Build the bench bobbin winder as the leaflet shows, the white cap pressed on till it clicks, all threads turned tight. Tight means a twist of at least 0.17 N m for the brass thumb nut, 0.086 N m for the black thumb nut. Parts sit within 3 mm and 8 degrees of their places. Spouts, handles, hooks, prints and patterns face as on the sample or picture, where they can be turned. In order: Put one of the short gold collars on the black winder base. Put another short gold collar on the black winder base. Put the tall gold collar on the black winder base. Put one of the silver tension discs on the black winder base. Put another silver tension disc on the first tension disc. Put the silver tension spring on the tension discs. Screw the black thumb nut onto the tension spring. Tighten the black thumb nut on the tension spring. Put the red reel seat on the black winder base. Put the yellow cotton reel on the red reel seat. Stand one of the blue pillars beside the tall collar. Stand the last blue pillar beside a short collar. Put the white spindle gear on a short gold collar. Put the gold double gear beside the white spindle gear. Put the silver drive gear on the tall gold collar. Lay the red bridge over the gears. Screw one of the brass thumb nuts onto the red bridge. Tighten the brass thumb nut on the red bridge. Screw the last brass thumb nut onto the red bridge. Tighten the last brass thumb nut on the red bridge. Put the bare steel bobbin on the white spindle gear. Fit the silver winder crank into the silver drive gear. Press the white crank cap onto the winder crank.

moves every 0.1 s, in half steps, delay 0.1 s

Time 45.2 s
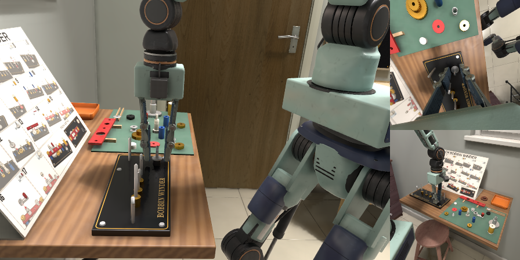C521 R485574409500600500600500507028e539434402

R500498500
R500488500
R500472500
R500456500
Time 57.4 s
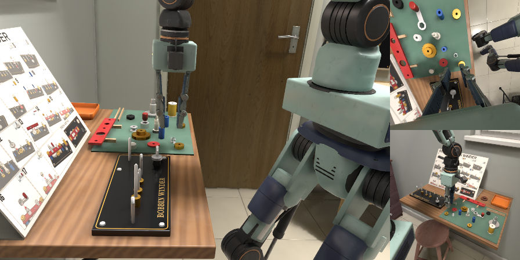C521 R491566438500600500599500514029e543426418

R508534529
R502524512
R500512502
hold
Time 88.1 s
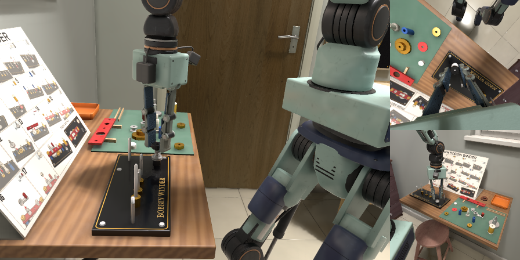C521 R486567408500600500587500451028e543430404

R502500500498394500500
R500500500500394498500
R500500502500396500500e493496528
R500500500500396500500
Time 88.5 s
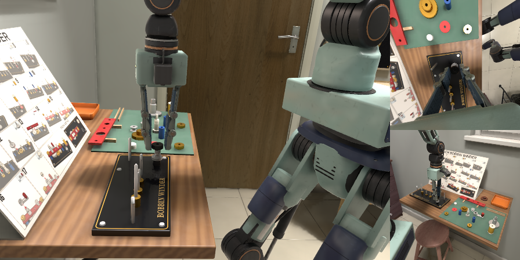C521 R486567409500600500596500529028e541429412

R500500500500396500500
R498500500500394500500
R500500500500396500500
R500500500500402498500
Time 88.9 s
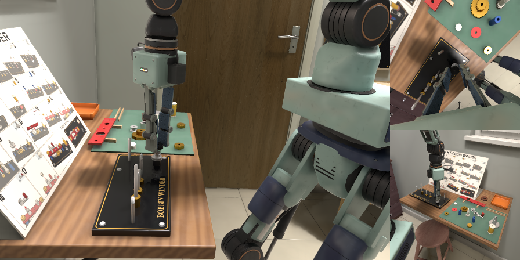C521 R485567409499600500546500589028e539428418

R500500500498440498500
R500500500498478500500
hold
hold
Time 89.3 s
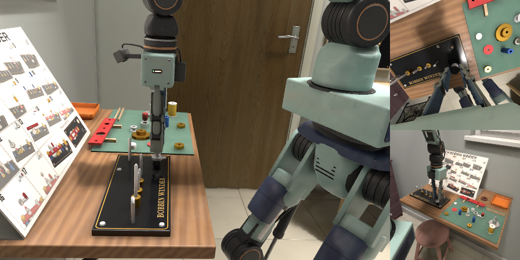C521 R485567409500600500501500600028e538428423

R500500500500546500491
R500500500500590500500
R500500500500606500500
R500502502502606500500
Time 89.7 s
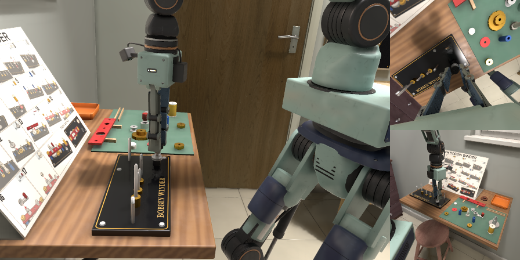C521 R485567409499600500533501594024e539428421

R500502500502604500500
R500500502500606500500
R500500502500606500500
R500502502500606500500
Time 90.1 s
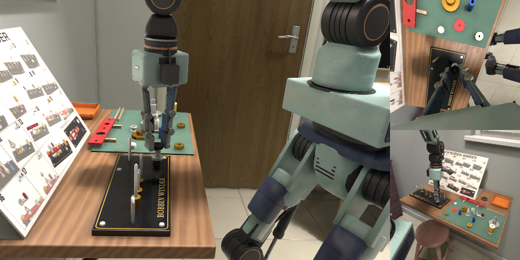C521 R485567408499600500591501542024e540428414

R500502500502604500500
R500502500502606500500
R500502500500606500500e508510460
R500502500500606500500
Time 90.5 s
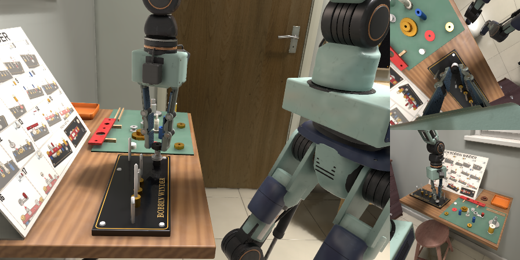C521 R485567408500600500593500464024e542430408

R500502500502606500500
R500502500502606500500
R500502500500606500500
R500502500500604500500e508516460
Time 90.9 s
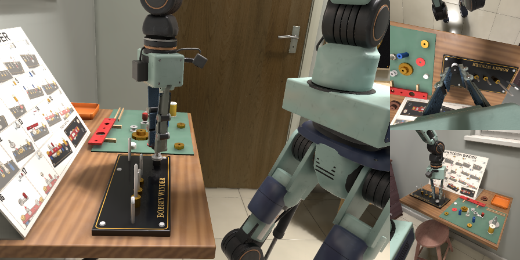C521 R485567408500600500539500408024e544432399

R500502500500606500500
R500502500502606500500
R500502500502606500500
R500502500500606500500e510524457
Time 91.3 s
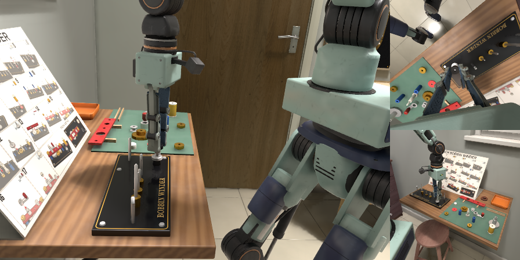C521 R485568409500600500461500408024e545436391

R500502500500606502500
R500502500502604500500
R500502500502606500500
R500502500500606500500
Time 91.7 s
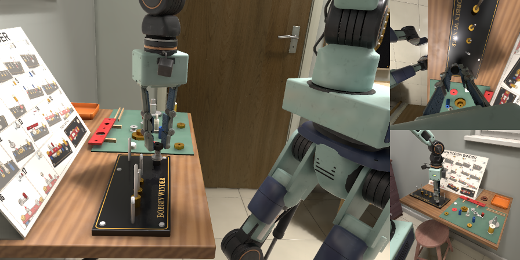C521 R485568409500600500407500464024e548441383

R500502500500604502500e507530462
R500502500502604500500
R500502500502606500500
R500502502500606500500e507534466
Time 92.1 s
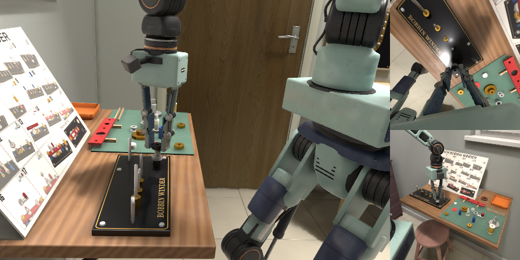C521 R486568409500600500409500541024e549447375

R500502502500606500500
R500502502502606500500
R500502502502606500500
R500502502502604500500e507536472
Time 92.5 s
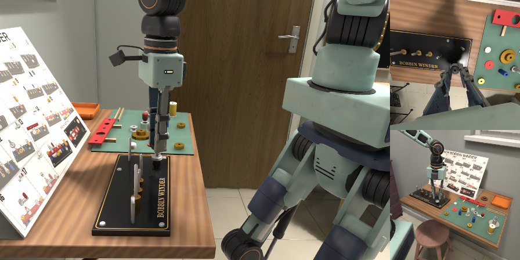C521 R486568409500600500467500594023e550454368

R500502502502604500500
R500502502502600500500
R500502502502562500500
hold
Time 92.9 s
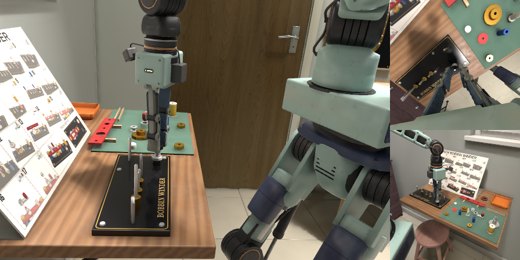C521 R486568409500600500542500591023e551460363

hold
R500502502500500500500
hold
R500502502500492500510e501504496
R500502502500454500505e498494502
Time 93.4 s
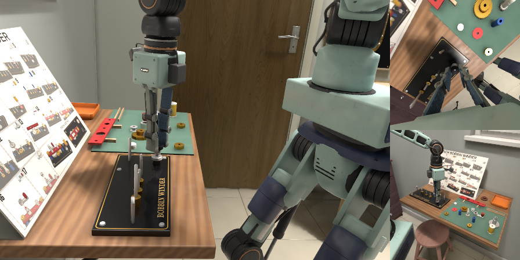C521 R486568409500600500551500586023e551461363

R500502502502414500500
R500502502500396500500
R500502502500394500500
R500500502500394500500e496472523
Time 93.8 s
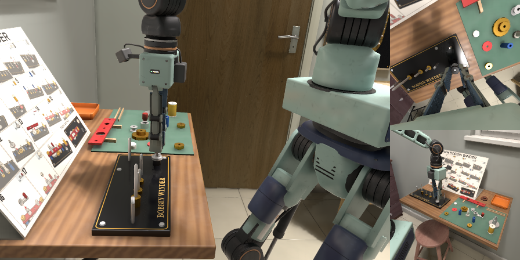C521 R486568409500600500500500600024e551457366

R500498498500394500500
R500500498500394500500
R498500500500394500500
R500500500500396500500e494470530
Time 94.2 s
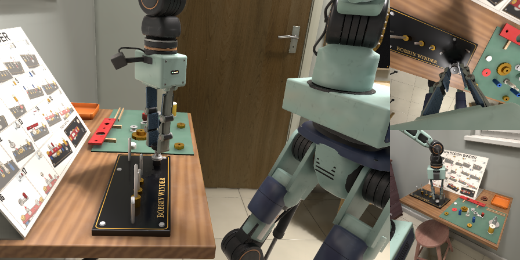C521 R486568409500600500428500569028e550450371

R500498498500394500500
R500498500500396500500
R500500500500396500500e493474534
R500500500500394498500
